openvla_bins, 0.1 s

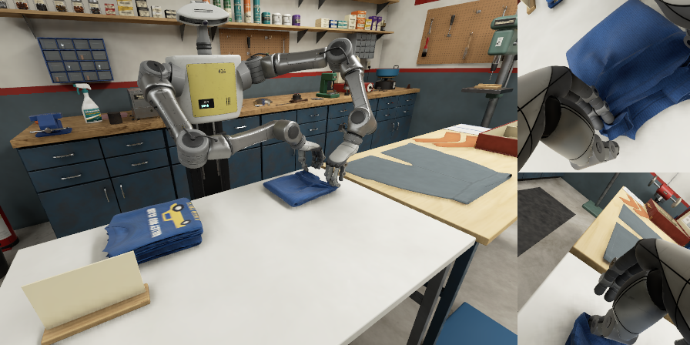R 223 -25 1044, 18 86 48, 84 -38 38, 27, tips 15 29 134, 25 72 135, 7 72 135, -12 73 131. L 299 27 922, 18 86 48, 84 -38 38, 24, tips 15 -31 134, 25 -71 135, 7 -71 135, -11 -71 132. Base. Camera 450, -3 -91 -41

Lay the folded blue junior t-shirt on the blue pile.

132 127 130 130 128 127 75 128 127 128 128 130 128 128 129 128 128 129 128 133 127 130 129 129 127 67 128 129 128 128 127 128 128 128 128 128 127 128 128 128 128
